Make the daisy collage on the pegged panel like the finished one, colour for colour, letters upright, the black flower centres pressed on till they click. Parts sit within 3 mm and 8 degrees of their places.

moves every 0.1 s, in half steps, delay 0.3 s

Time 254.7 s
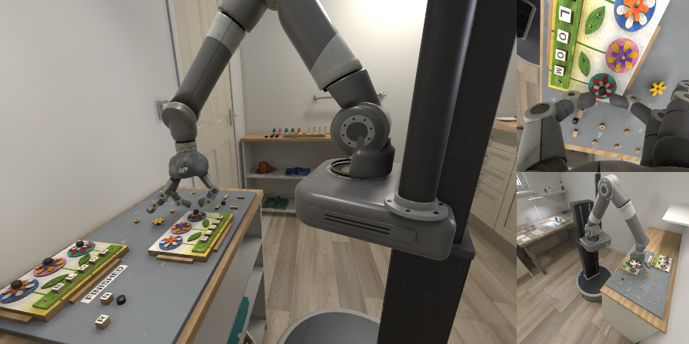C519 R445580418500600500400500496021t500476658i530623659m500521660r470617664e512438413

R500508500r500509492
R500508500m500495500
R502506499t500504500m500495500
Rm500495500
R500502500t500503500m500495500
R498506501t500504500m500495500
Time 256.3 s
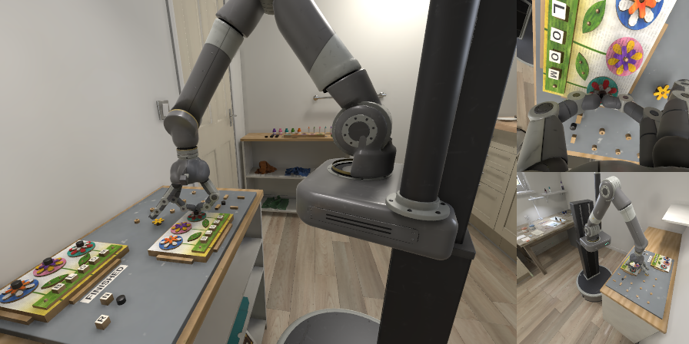C519 R445585418499600500400499496000t500484654i530619662m500508656r470618663e509440414

R501514502
R500514500
hold
R501516502
hold
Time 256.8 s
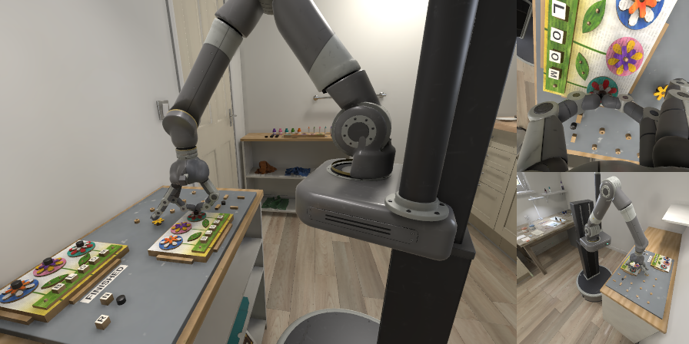C519 R445584418500600501400500496000t500484655i530616665m500508657r470617664e509440413

Ri500505496m500496501r500505496
R500508500t500500502i500508493m500501502
R500502500t500495503i500509492m500509503r500505496
R501496502t500491503i500505496m500514503r500505495
R501488502t500491502i500505496m500515502
R500482500i500504496r500504496
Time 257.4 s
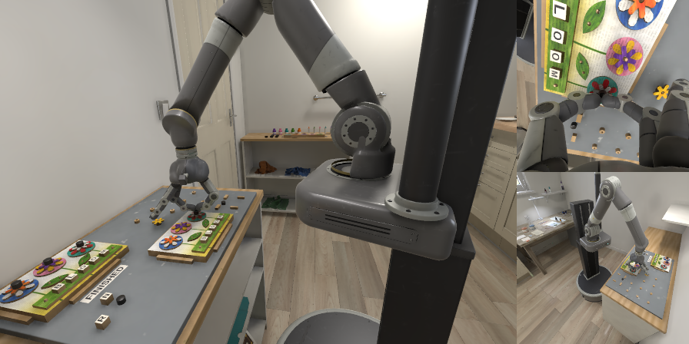C519 R445584418500600501400500496000t500485656i530619662m500507658r470620661e509440413

R499478498m500504500r500503497
R500486500t500499500i500503497m500501500r500503497
Ri500503497m500499500
Rr500503497
Rr500503497
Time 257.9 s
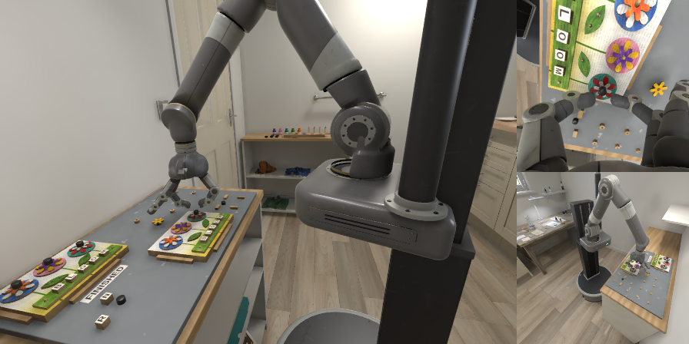C519 R445580418500600501400500496024t500476658i530621660m500523660r470620662e512438412

Rr500506494
R500500500i500503497
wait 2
R508498514498502501500i500503497
R516494532498504501500
R526494550501510502500i500503497
R533498560502516504500i500503497
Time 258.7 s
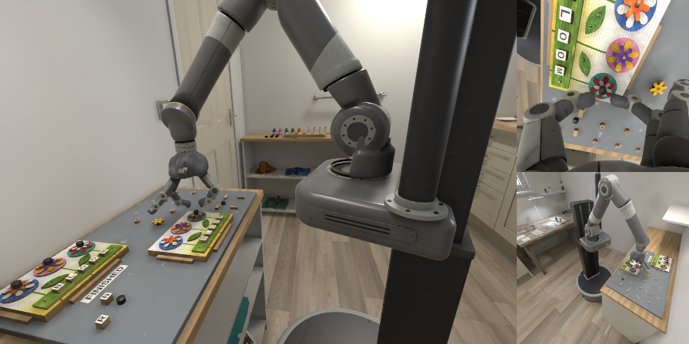C519 R446580418500600500400500496023t500475658i530620661m500522660r470619662e512438412

R538500573500520504500i500503497
R543502579500522504500i500503497
R540506577500522504500
R537514565500518504500i500505496
R526526550501512502500i500506495
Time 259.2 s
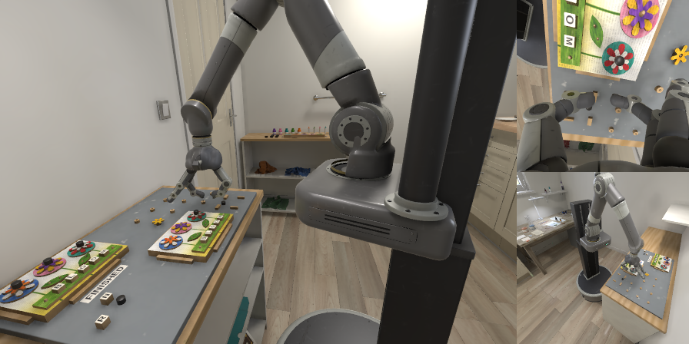C519 R454579434497600500400497510023t500475658i530617664m500522660r470619662e518436416

R517532534500508500500i500506495
R509530516i500505496
R504524505i500505496
R500514500i500504496
hold
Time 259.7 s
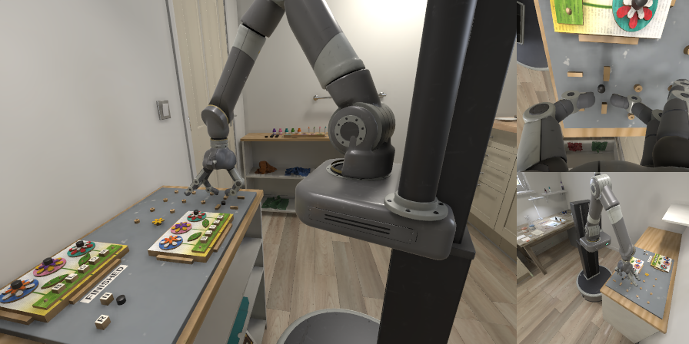C519 R462585448495600500403495522023t500475658i530619662m500522660r470619662e520437422

R500500500i500503497
Ri500503497
hold
hold
Ri500503497
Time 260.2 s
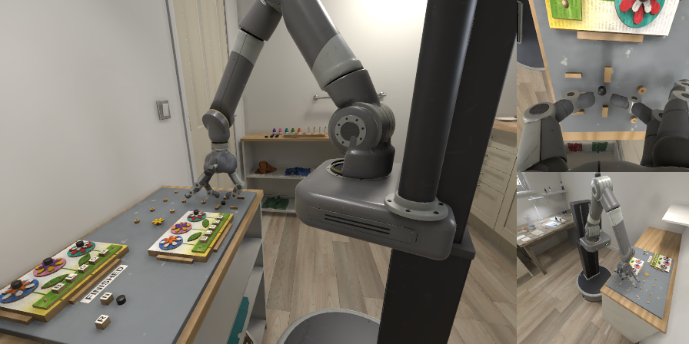C519 R462587448495600500403495522023t500475658i530621660m500522660r470619662e519438424

hold
Ri500503497
Ri500503497
R500502500i500503497
R500510500503500501500i500506494
R500518500
R500522500
R500522500
R500518500
R499512498
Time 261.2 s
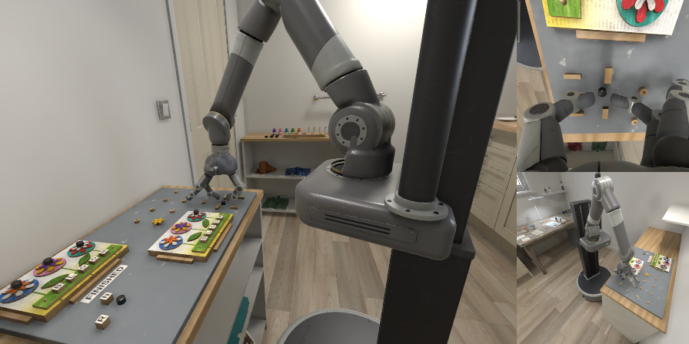C519 R462590448495600502403494522023t500475658i530618663m500522660r470619662e517439424

R500506500
hold
hold
hold
Rt500505500m500495500
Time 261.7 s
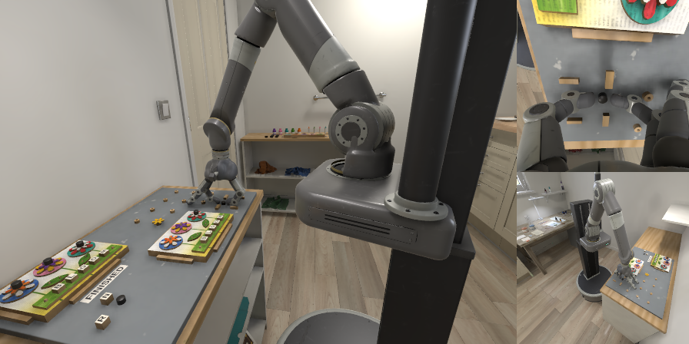C519 R462594448495600502403494522023t500476658i530619662m500522660r470619662e514441426

hold
Rm500495500
Rt500503500m500495500
Rt500503500m500495500
Rt500499499i500505495m500499499r500505495
Rt500500499i500503498m500498498r500502498
Rt500502499i500501499m500497498r500501499
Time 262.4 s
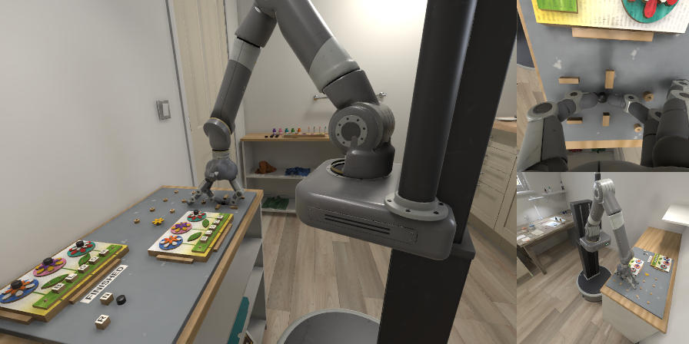C519 R462594448495600502403494522013t500480658i530619662m500517660r470619662e514441426

Ri500499500r500500499
Ri500498502r500501499
Ri500494504r500501499
Ri500494505
Ri500496503
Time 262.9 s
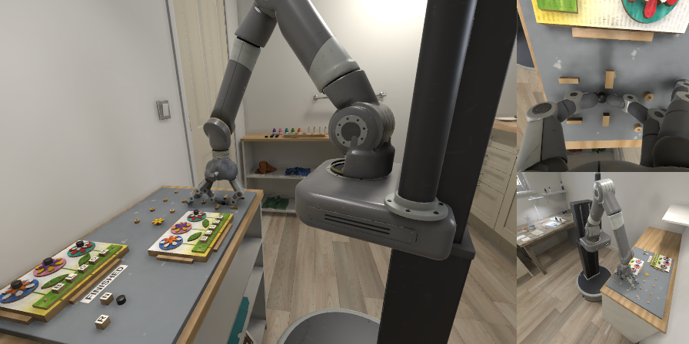C519 R462594448495600502403494522012t500480657i530618662m500516660r470615665e514441426

Ri500497502
Ri500500499
Ri500499500
Ri500498501
hold
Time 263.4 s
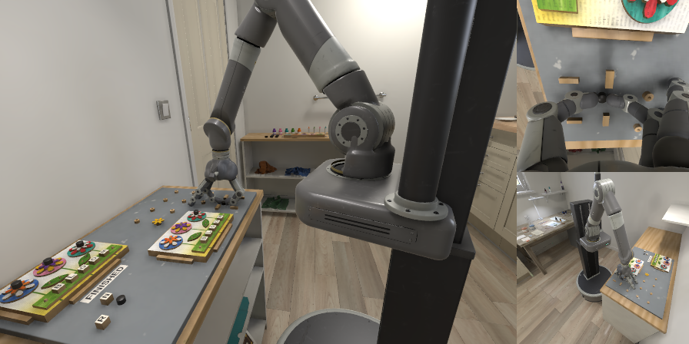C519 R462594448495600502403494522012t500480657i530612667m500516660r470613667e514441426

hold
R502488499
R501472497
R498452496
R493440490
R480446463
R465460430
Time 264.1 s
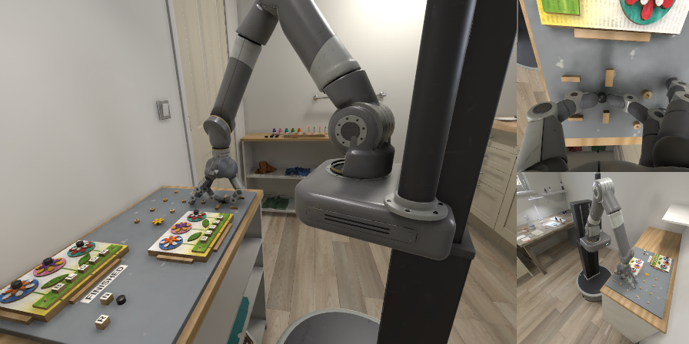C519 R462590448495600502403494522012t500480658i530610668m500516660r470613667e518438423

R454478409
R450492400
R450498400
R451500401
R457502412
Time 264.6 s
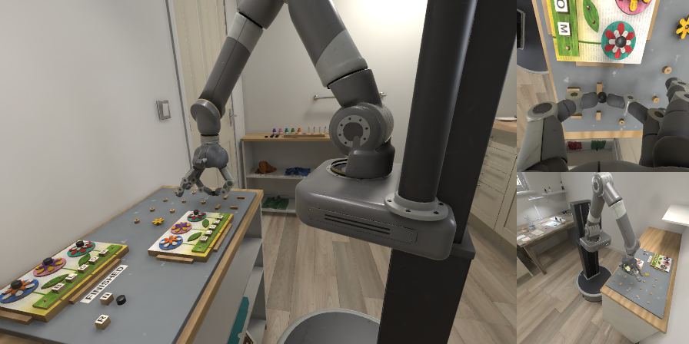C519 R455579435495600502403494522012t500480658i530610668m500516660r470613667e520434414

R462504423
R467508438
R477514451
R485516470
R493516483e485510505
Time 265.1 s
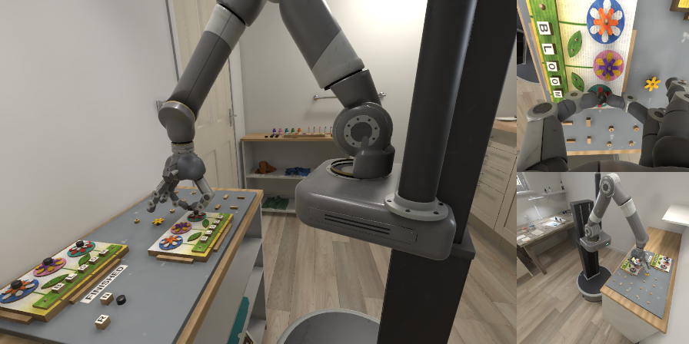C519 R442579410495600502403495522012t500480658i530610668m500516660r470613667e512436405

R497512493
hold
hold
hold
hold
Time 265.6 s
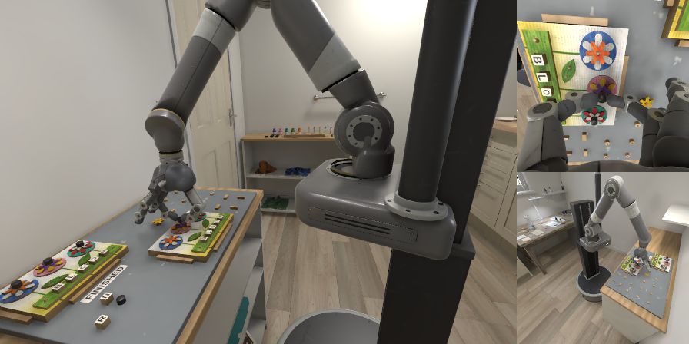C519 R438583402495600502403495522012t500480658i530610668m500516660r470613667e506439404

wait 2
R501500502
R502502504
R502504504
R501506502
R500506500
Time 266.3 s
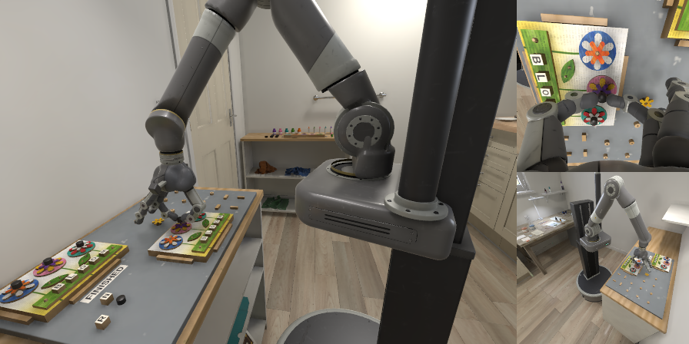C519 R438583402495600502403494522012t500480658i530610668m500516660r470613667e507439404

R500508500
R500508500
R500508500
hold
hold
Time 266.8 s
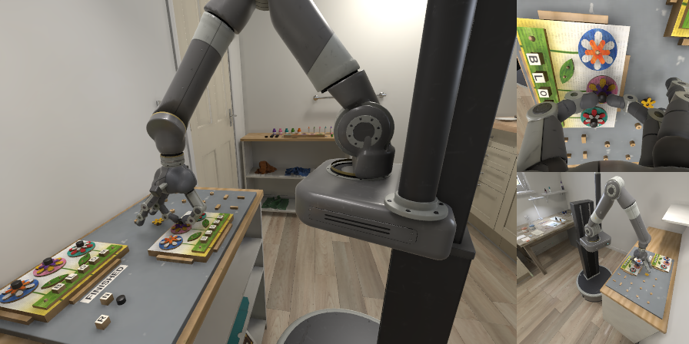C519 R438585402495600502403495522012t500480658i530610668m500516660r470613667e506440404

hold
hold
Rm500498500r500503498
Rt500501500m500499500r500501499
Rt500499500m500501500r500501500
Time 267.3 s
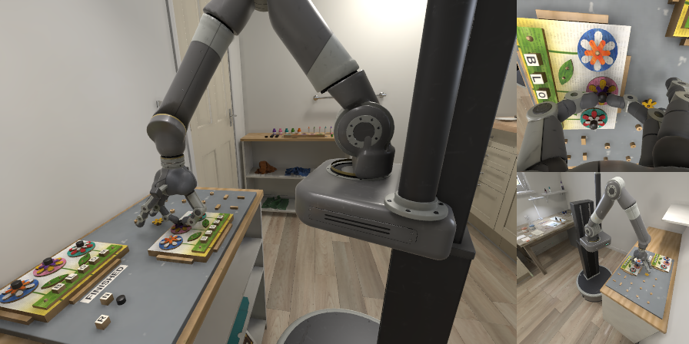C519 R438586402495600502403494522012t500480658i530610668m500516660r470613667e505440404

Rt500497500m500502499
Rt500496500m500503499
hold
Ri500506496m500503500r500505496
Ri500510493r500507494
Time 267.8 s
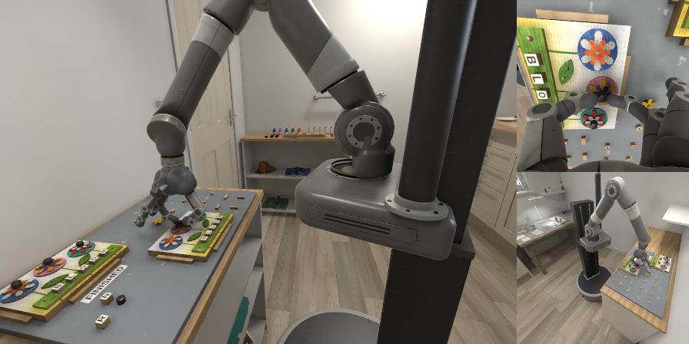C519 R438585402495600502403494522015t500479658i530610668m500517660r470613667e505440404

Ri500511492r500506495
Ri500508494r500505496
Ri500505496r500505496
R500494500r500505496
R500486500i500501499r500505496
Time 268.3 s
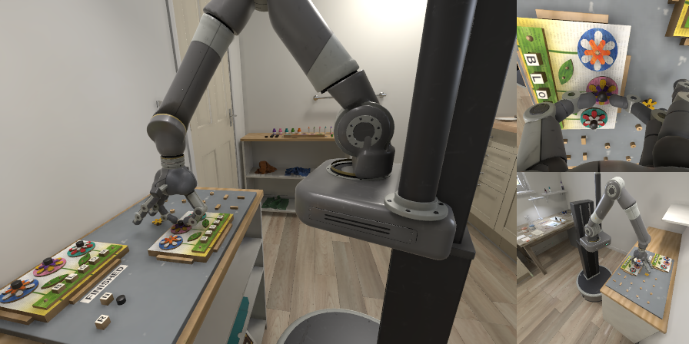C519 R438585402495600502403494522021t500477658i530621660m500521660r470614666e505440404

R500476500r500505496
R502470499r500505496
R502478499i500502498r500505496
R501492497r500505496
hold
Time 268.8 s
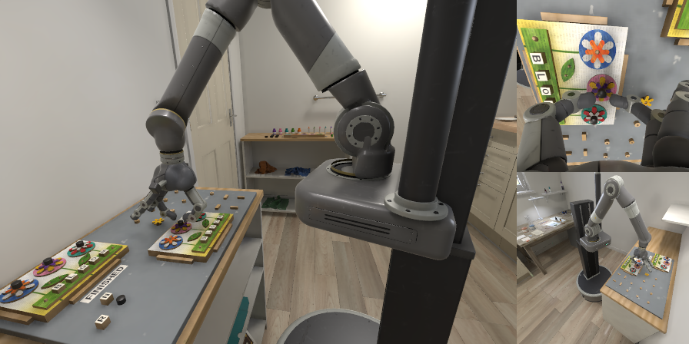C519 R438582402495600502403494522021t500476658i530623658m500521660r470619662e507439404

R500500500
hold
hold
hold
R500504500t500505500i500502498m500496500
R500510500
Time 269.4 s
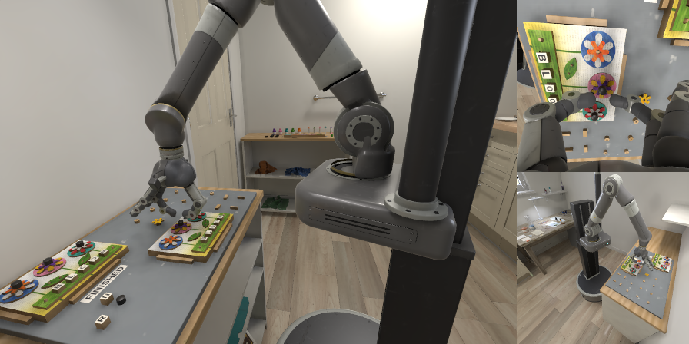C519 R438580402495600502403494522021t500476658i530623659m500521660r470625657e509438404

R499510498m500496500
R499506498t500504500m500496500
R500502500m500496500
R501502502t500503500m500496500
R501506502t500504500m500496500
R500510500t500504500m500496501
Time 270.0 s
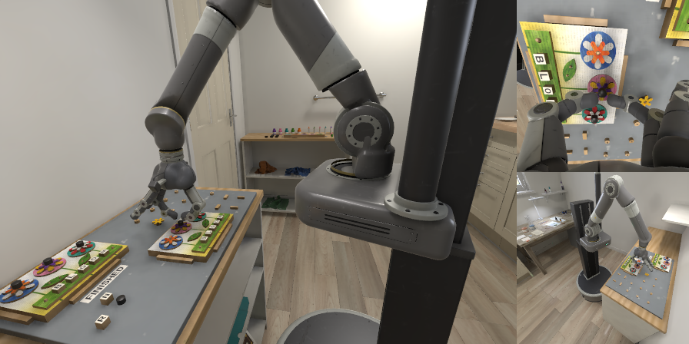C519 R438581402495600502403495522012t500481658i530622659m500516660r470625657e508439404

R500514500t500504500m500496501
R500516500t500504500m500495500
R500524500t500502499i500501499m500496498r500498501
R498530501r500497503
R498536501i500499500r500496503
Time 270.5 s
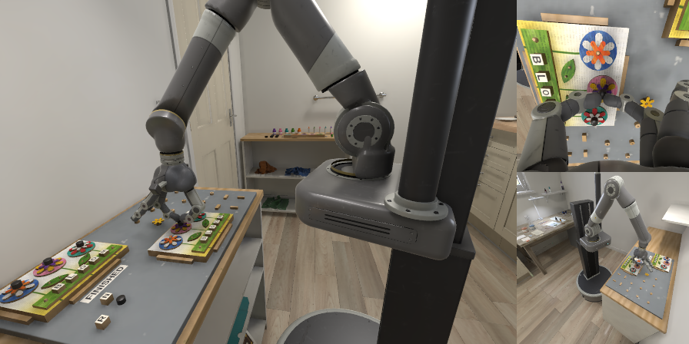C519 R438583402494600502403494522000t500486658i530622659m500510660r470625657e506439404

R498540501r500496503
R498540501
R498536501t500503503i500503498m500496502r500498502
R498524501
R498514501t500504503i500503497m500494502r500497502
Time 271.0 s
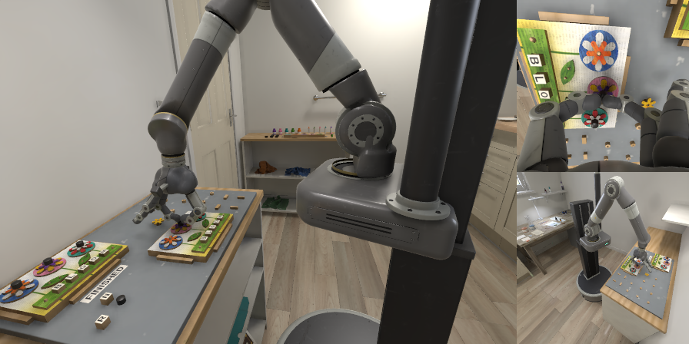C519 R438585402494600502403493522000t500486653i530618663m500509655r470620661e505440404

R498512501
Rt500505501i500498501m500493499r500498502
Rt500502501i500496503m500498500
Ri500498502m500500502r500499500
R496514502t500501502r500501499
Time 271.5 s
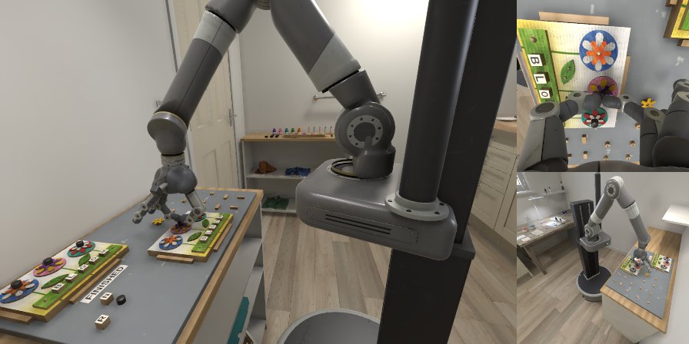C519 R439584402494600502403494522000t500486655i530619662m500507656r470616664e506440404

R496508502t500498502i500502498m500504502r500504497
R496500502t500493503i500505496m500511504r500507494
R498494501t500490503i500507494m500515504r500506494
R500488500t500490503i500506495m500513503r500505496
R501480502t500494501m500508501r500503497
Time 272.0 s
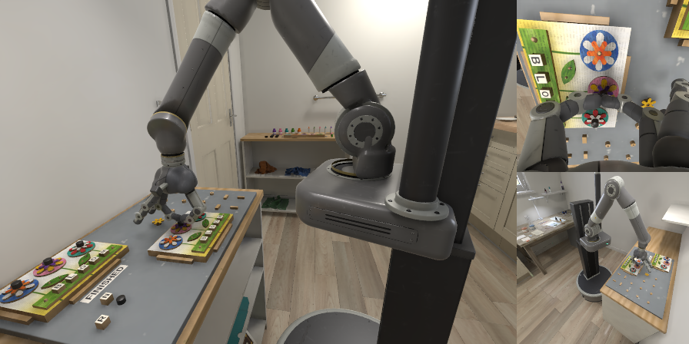C519 R439584402494600502403494522000t500486655i530617663m500506656r470618663e506440404

R501478502m500503500r500503497
R500486500t500499500r500505496
Rr500503497
R500500500r500503497
Rr500505496
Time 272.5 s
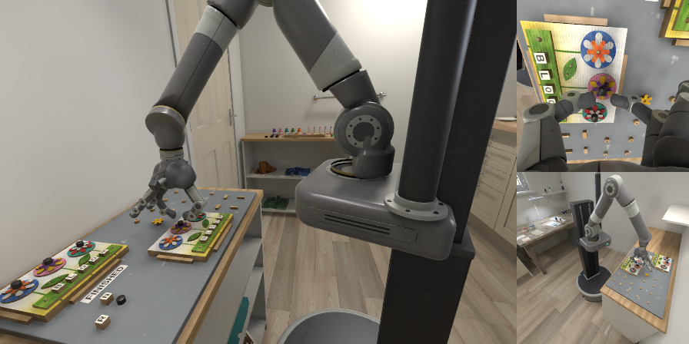C519 R438580402495600502403494522023t500476658i530624657m500522660r470619662e508438404

Rr500503497
Rr500503497
Rr500505496
Rr500503497
R500500496r500503497
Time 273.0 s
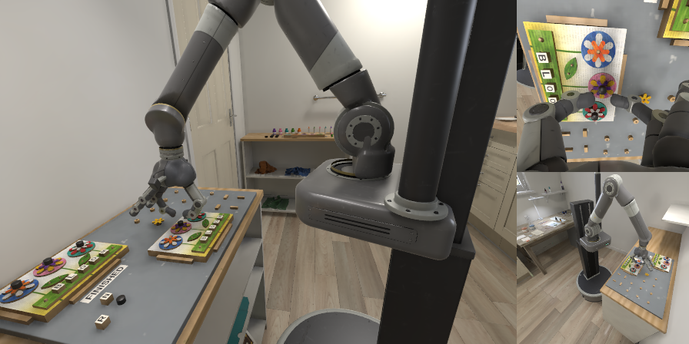C519 R438580402495600502403494522024t500475658i530624657m500522660r470620661e509438404

R496498480500494500500r500505496
R492496457500484500500r500505496
R487496434500470500500
R482498414500454500500r500505496
R479500396500436500500
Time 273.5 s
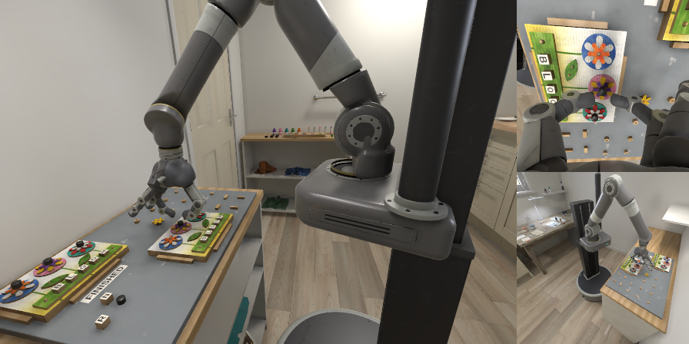C519 R438580400495600501402494520024t500475658i530624657m500522660r470618663e509438403

R478500383500424500500
R477500377500418500500
R476500380500418500500
R478504390500428500500
R481510401497442499500
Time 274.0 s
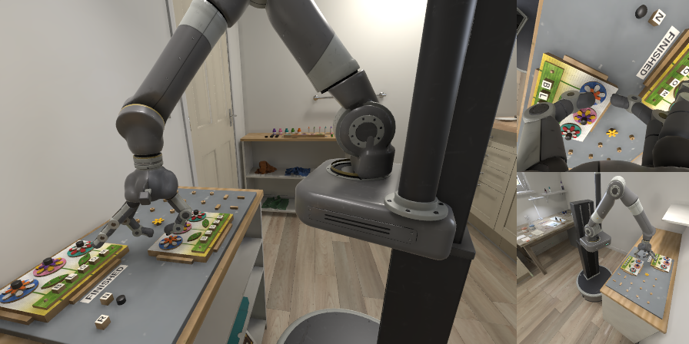C519 R433579375495600499404495471024t500475658i530624657m500522660r470623659e503441398

R486522423497460499500
R490532446498476501500
R494534472499488503500
R498528490
R500514500
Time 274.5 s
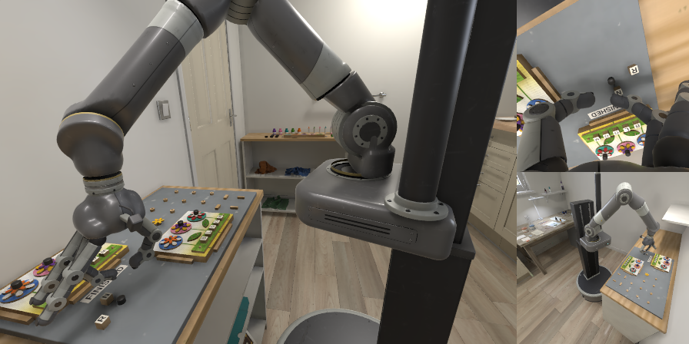C519 R427583345498600496441496420024t500475658i530624657m500522660r470623659e490451391

hold
R500500500
hold
hold
hold
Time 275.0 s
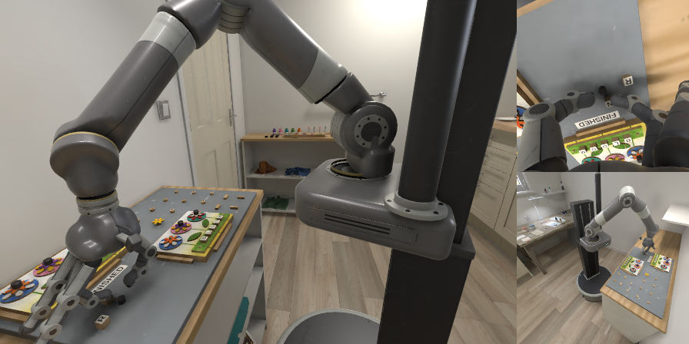C519 R426587343497600496443495418024t500475658i530624657m500522660r470623659e488453390

hold
R500510500
R502520499501500497500
R502524499
R500522500
R499518503
R499512503
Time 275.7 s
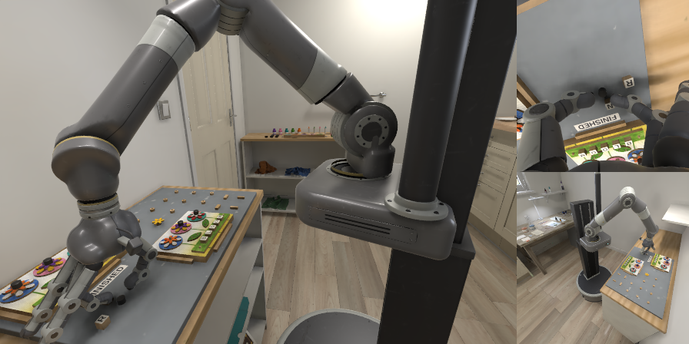C519 R426590343497600496443495418024t500475658i530624657m500522660r470623659e487454390

hold
hold
Rt500504500m500496500
Rt500505500m500495500
Rm500495500
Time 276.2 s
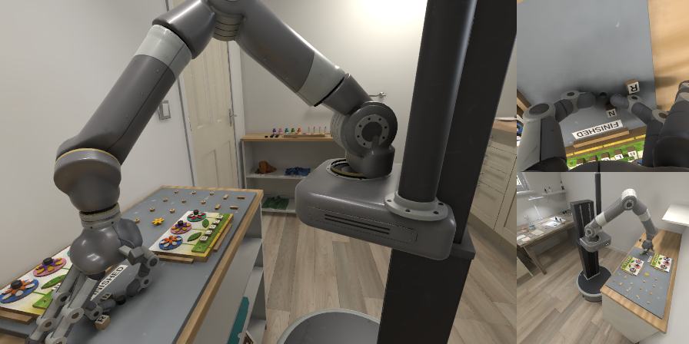C519 R426594343498600496443496418024t500475658i530624657m500522660r470623659e485457389

Rt500504500m500495500
Rm500495500
Rt500499500m500499500
Rt500500499i500496503m500498498r500499500
R500502500t500500499i500494505r500497502
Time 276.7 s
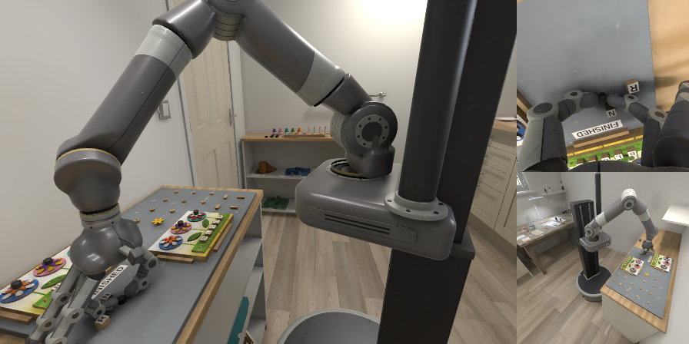C519 R426594343498600496443496418013t500480658i530624657m500517660r470623659e485457389

Rt500502499i500492506m500496498r500497503
Ri500492506m500497499r500499500
Ri500493505r500501499
Ri500495504r500499501
Rr500495504
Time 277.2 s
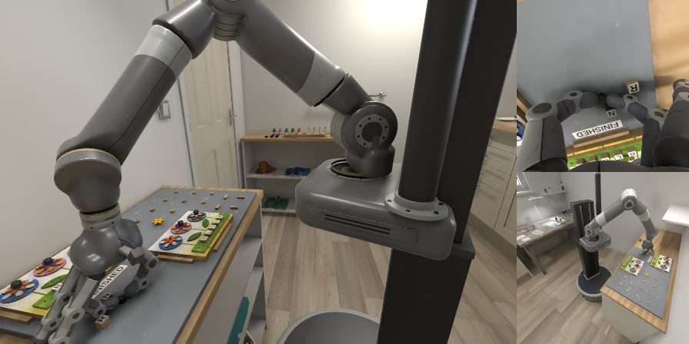C519 R426594343498600496443496418012t500480657i530617663m500515659r470617664e485457389

Rr500497502
Rr500500499
Ri500499500r500500499
Rr500497502
hold
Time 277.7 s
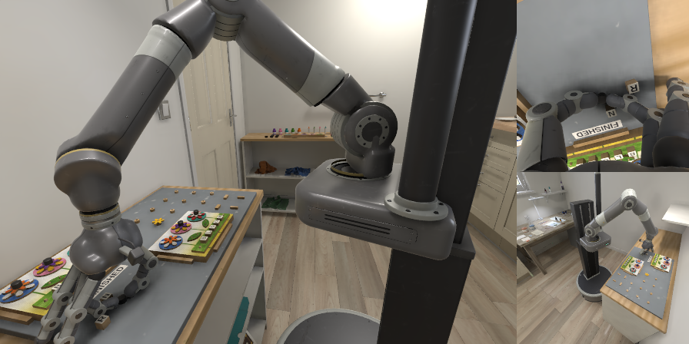C519 R426594343498600496443496418012t500480657i530611668m500515660r470614666e485457389

hold
R500486500
R501470502
R502450506
R505438515
R512444547
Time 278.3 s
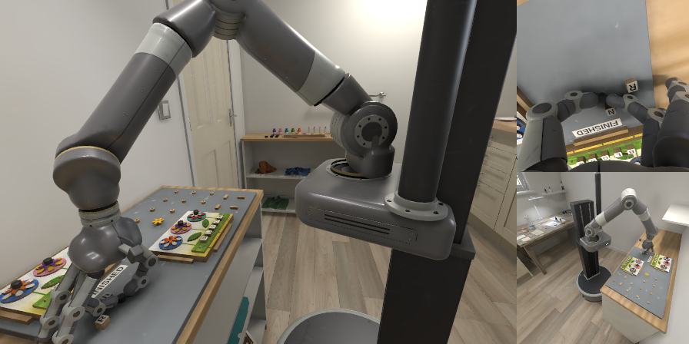C519 R426592343498600496443495418012t500480658i530610668m500515660r470611667e485456389

R521460583
R526480604
R527494608
R526502600
R522504591
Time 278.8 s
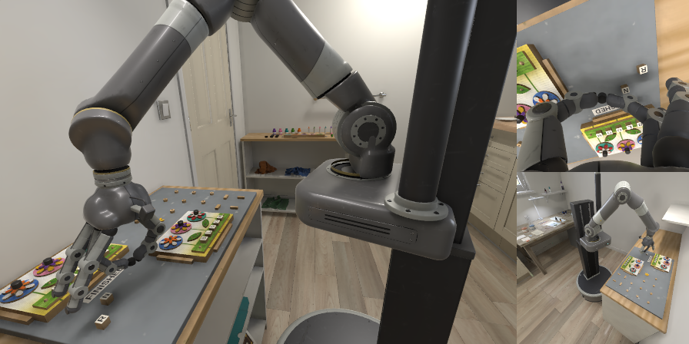C519 R429579356497600496443495418012t500480658i530610667m500515660r470611667e495447396

R517508575
R514512557
R510516537
R506518519
R501512508
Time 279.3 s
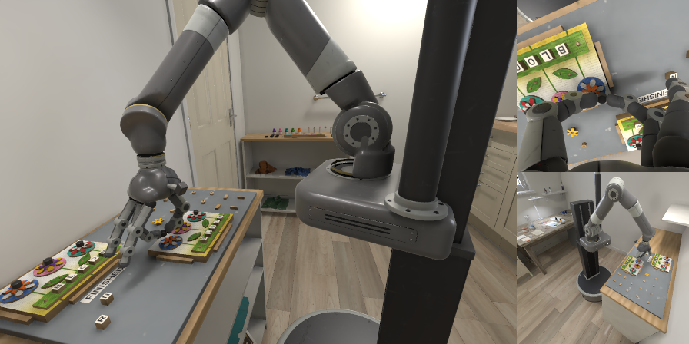C519 R436580380497600496443495418012t500480658i530610667m500515660r470611667e504442407

hold
R500500500
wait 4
R500502500
R497504499
R497504499
R500504500
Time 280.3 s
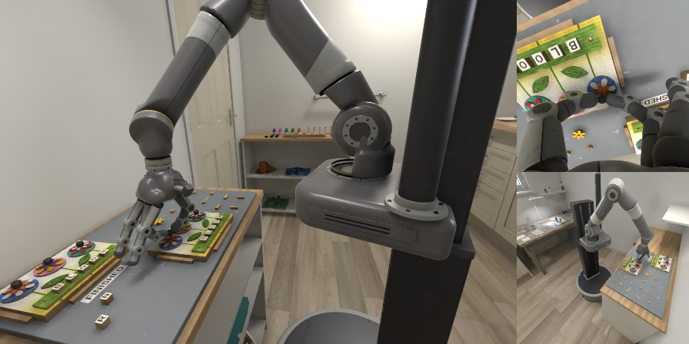C519 R437583384498600496443496418012t500480658i530610667m500515660r470611667e503442410

R500506500
R500508500
R500510500
R500508500
R500506500
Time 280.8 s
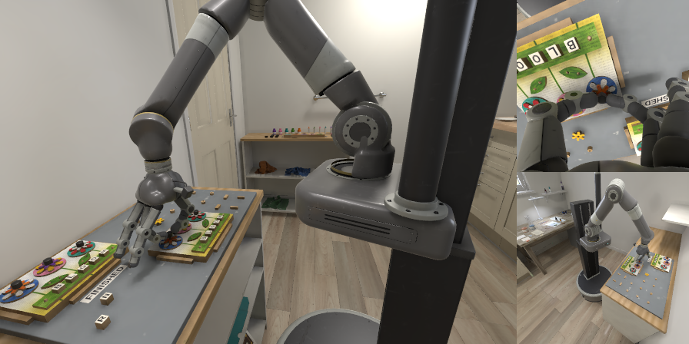C519 R437584384498600496443496418012t500480658i530610667m500515660r470611667e502443410

hold
hold
Rm500498500
Rt500501500m500499500
Rt500499500m500501500
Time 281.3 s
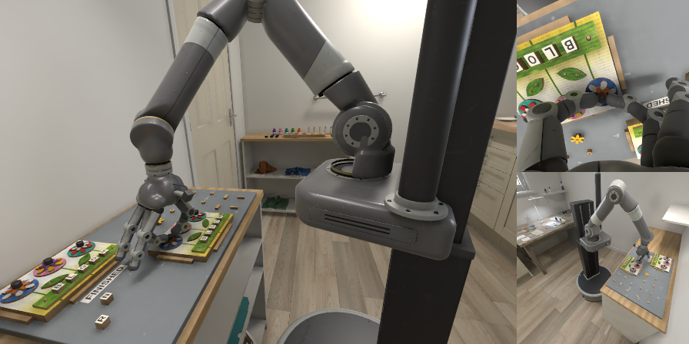C519 R437586384498600496443496418012t500480657i530610667m500515660r470611667e501444410

Rt500498500m500502500
Rt500496500m500504500
hold
Rt500498500i500503498m500503500r500502498
Ri500508494r500508494
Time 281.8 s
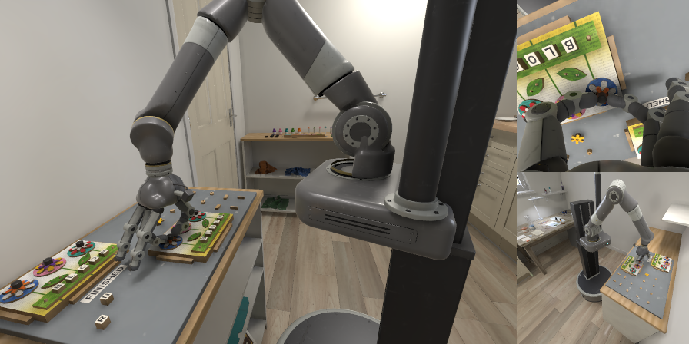C519 R437586384498600496443496418015t500479658i530610667m500517660r470611667e501444410

Ri500510493r500510492
Ri500509494r500509493
R500498500i500507495r500506495
R500494500r500504497
R500486500t500501500
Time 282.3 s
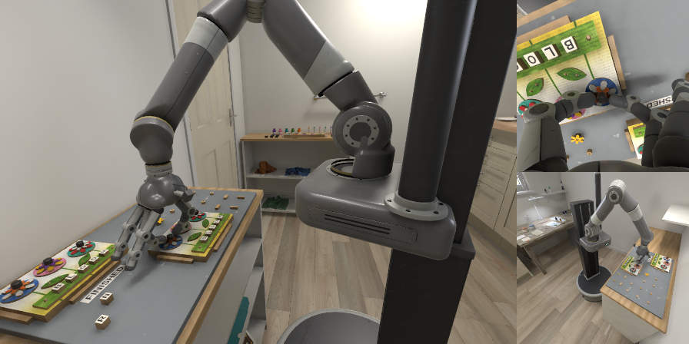C519 R437586384498600496443496418021t500476657i530619661m500521660r470619661e501444410

R501474502i500501499
R502468504
R503478501
hold
hold
